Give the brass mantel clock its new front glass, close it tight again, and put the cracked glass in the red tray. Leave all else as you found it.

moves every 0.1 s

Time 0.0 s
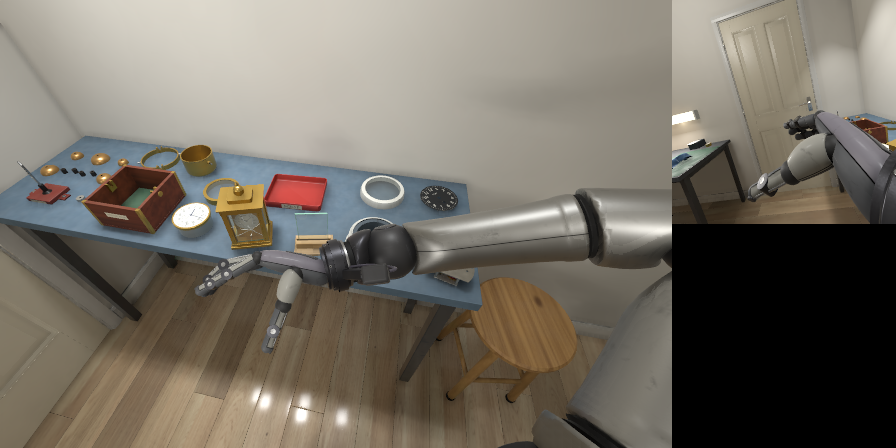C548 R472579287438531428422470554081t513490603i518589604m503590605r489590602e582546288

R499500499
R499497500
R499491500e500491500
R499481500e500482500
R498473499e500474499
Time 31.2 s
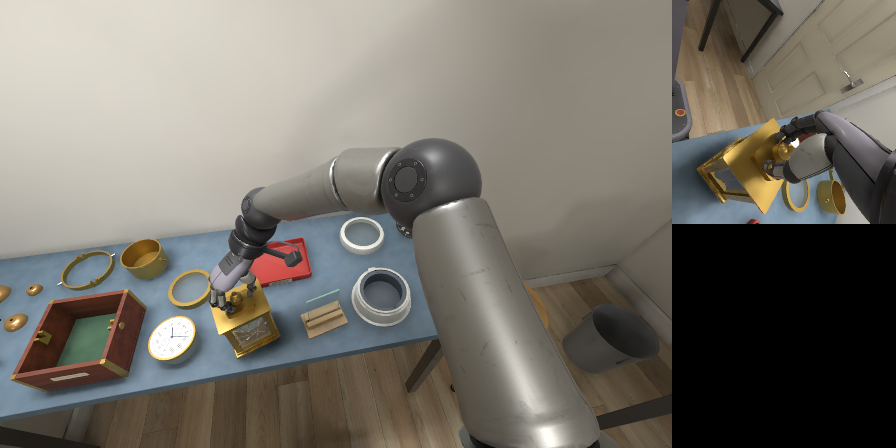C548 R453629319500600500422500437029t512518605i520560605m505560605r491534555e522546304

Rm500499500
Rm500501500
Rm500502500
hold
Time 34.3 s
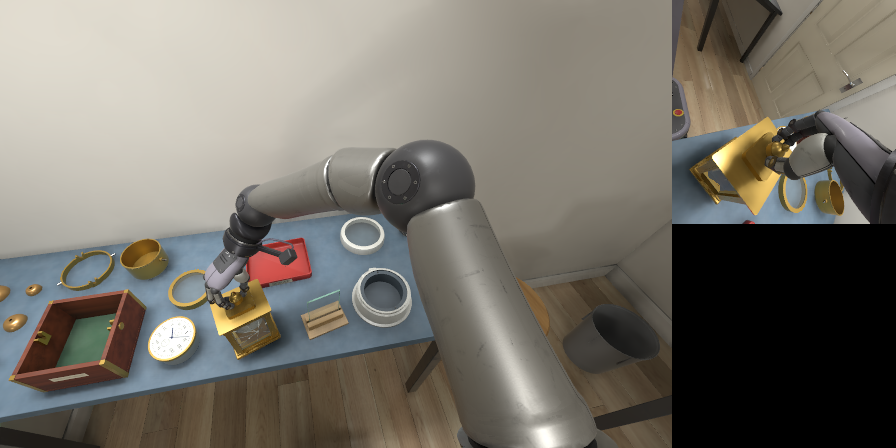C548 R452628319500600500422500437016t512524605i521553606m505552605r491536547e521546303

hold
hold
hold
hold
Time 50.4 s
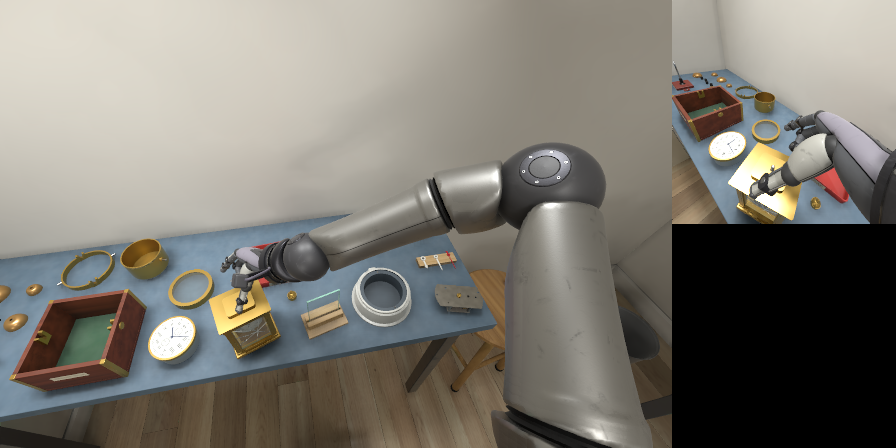C548 R453619320446579470451500587059t512491604i515588604m505537566r491533556e552548305

Rm500500496
Rm500500497
R499504499t500511501i499492501
R499511499i500489501
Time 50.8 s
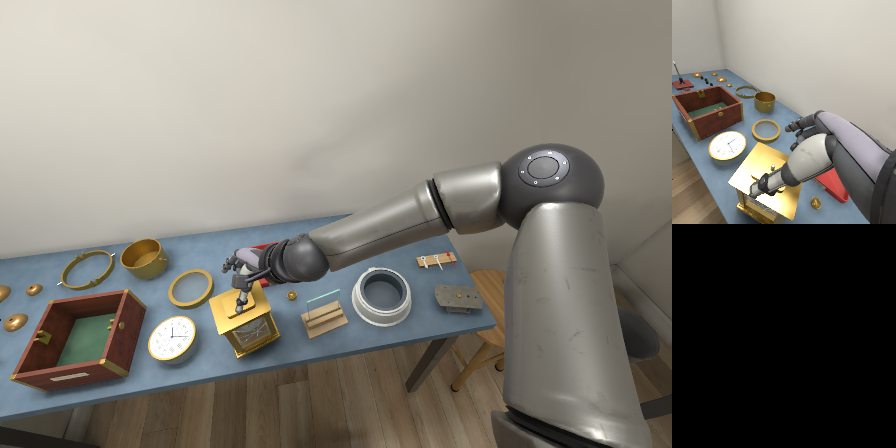C548 R453620320446579470451500587052t513496604i512583605m505537562r491533556e552548305

R499518500t500514501i500488501
R499522500t500503501i500496501
R499522500t500507501i500492501m500500499r500501498
R499520500t500502500i500496500m500499500r501500500
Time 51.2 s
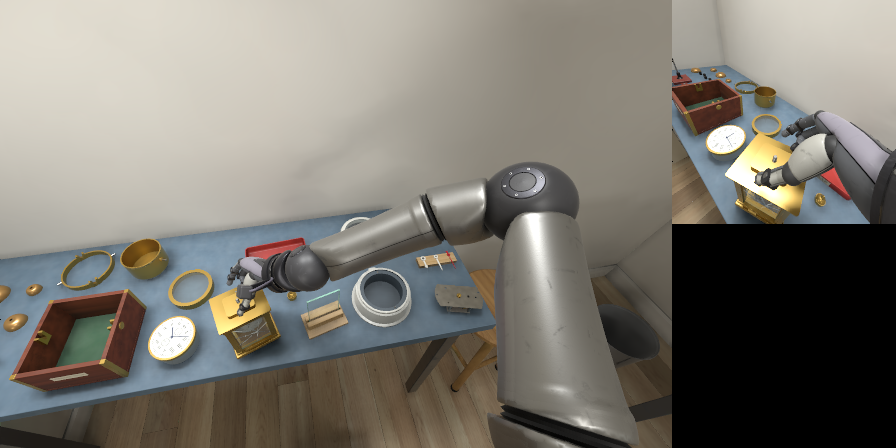C548 R452627320446579470451500587038t513505605i512573606m505537562r491534555e552555308

R499517499t500500499i500499499
R499513499t500499499i500500499m500500501r500500501
R499509499t500501500i500499500
R500506500t500501500i500497500
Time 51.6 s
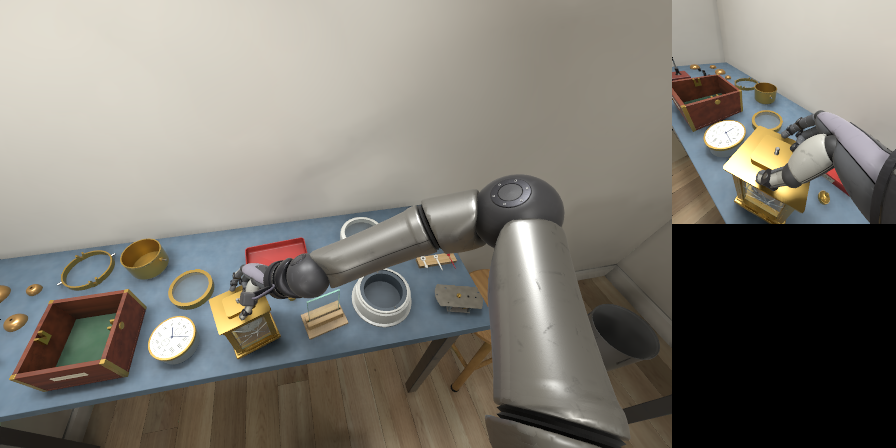C548 R452632320446579470451500587036t512505605i513572605m505536563r492534556e552560309

R500504499t500506500i500492500m500500498r500500499
Rt500501500i500498500m500500499
Rt500501500i500503500r501500500
R499500499t500499500m500500501r500500501
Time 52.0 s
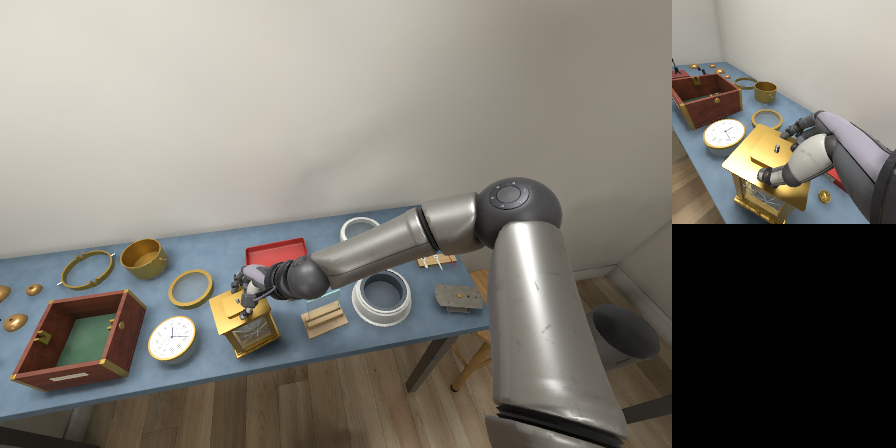C548 R452633320446579470451500587033t512507605i513569605m505537562r492534555e552561309

hold
hold
R499500499t500503500i500496500
R499501499t500504500i500495500
Ri500495500
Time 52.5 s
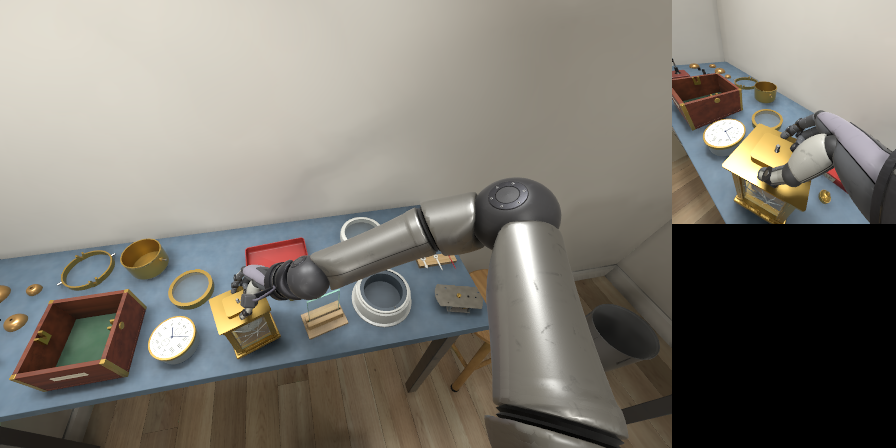C548 R452633320446579470451500587031t513509605i513569605m505537562r492534556e552562309

Rt500504500i500495500
Ri500495500
Rt500504500i501500500
Ri500501500
R500500499t500508499i501491499m500500499r500500499
Rt501516497i502480496m500500497r500500497
Rt501523494i503474493
Rt500519496i502478495m500500497r500500497
Rt500512498i501486498m500500497
